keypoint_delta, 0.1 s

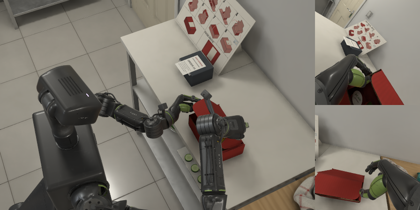R 218 1172 782, -7 93 37, 98 -1 20, 56, tips 15 11 124, 24 82 125, 6 83 125, -10 40 66, -21 39 59. L 145 1268 962, 99 12 7, 7 -4 -100, 0, tips 15 -37 125, 21 -51 126, 6 -52 124, -10 -43 55, -22 -41 50. Base. Camera 2244, -2 80 60, 100 2 0

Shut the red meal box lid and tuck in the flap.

R492496530499508466503506486t500501500m500500500r500500500l500500500 L500501501500501499500501499t502481493i498513495m500503499r500501500l500500500 B500500500
